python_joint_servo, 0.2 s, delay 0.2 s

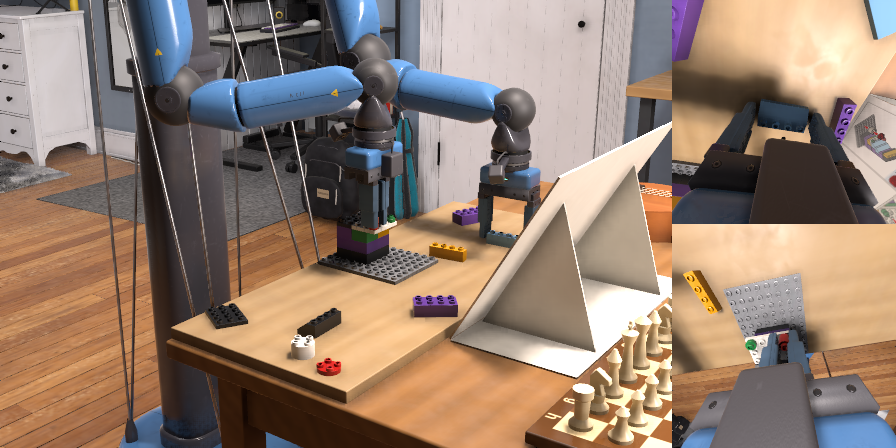R joints -34 -1 101 0 -101 34, 358 -24 107, 0 0 -100, -1 -100 0, 14. L joints 0 9 76 0 -86 92, 478 213 38, 0 0 -100, 100 4 0, 75. Torso joints 756. Base. Camera 1198 -1174 561, -59 74 -31, 78 62 -1
right.servo_j([-0.586, -0.026, 1.768, 0.005, -1.754, 0.595])
right.gripper.move(0.014)
left.servo_j([-0.005, 0.160, 1.326, 0.002, -1.497, 1.612])
left.gripper.move(0.075)
torso.move(0.756)
base.move(0.000, 0.000, 0.000)

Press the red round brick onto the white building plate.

right.servo_j([-0.585, -0.026, 1.765, 0.004, -1.750, 0.593])
right.gripper.move(0.029)
left.servo_j([-0.005, 0.159, 1.328, 0.002, -1.494, 1.613])
left.gripper.move(0.035)
